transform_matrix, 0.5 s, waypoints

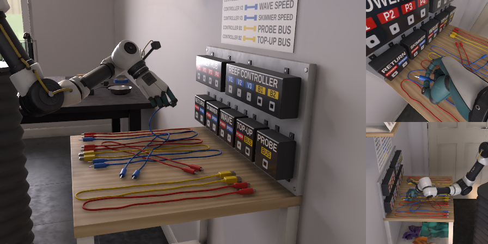R 471 -455 101, 53 -5 -85, -32 -94 -14, 0, tips 18 38 106, 22 60 108, 6 45 63, -10 43 56, -22 42 51. Base. Camera -468 -1225 373, 77 58 -26, 61 -80 1
matrix: 0.790 -0.317 0.525 0.471 -0.341 -0.939 -0.054 -0.455 0.510 -0.136 -0.849 0.101; gripper: 0.000; thumb: 0.018 0.038 0.106; index: 0.022 0.060 0.108; middle: 0.006 0.045 0.063; ring: -0.010 0.043 0.056; little: -0.022 0.042 0.051
base: 0.000 0.000 0.000

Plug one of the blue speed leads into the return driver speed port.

matrix: 0.699 -0.605 0.381 0.503 -0.531 -0.796 -0.289 -0.502 0.478 0.000 -0.878 0.062; thumb: 0.022 0.053 0.097; index: 0.021 0.046 0.099; middle: 0.006 0.044 0.063; little: -0.021 0.041 0.051
